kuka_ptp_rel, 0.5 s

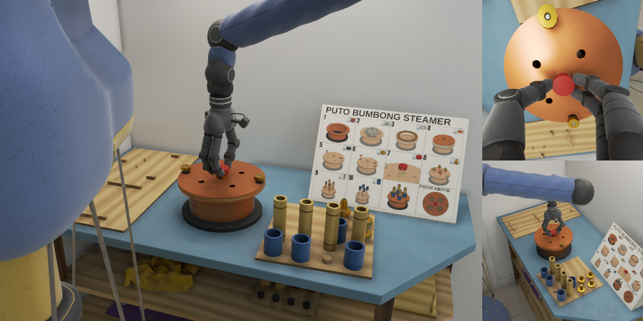R joints 84 50 -113 118 -67 -16 3, 588 -279 146, 0 -1 -100, -89 46 0, 32, tips 0 -28 176, 15 27 177, -15 26 178. Torso joints 907. Base. Camera -616 -450 696, 91 9 -40, 10 -100 0

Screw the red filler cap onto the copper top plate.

PTP_REL {A1 -2.60, A2 0.95, A3 3.53, A4 0.01, A5 -1.93, A6 -0.72, A7 50.55}
GRIP(17.3)
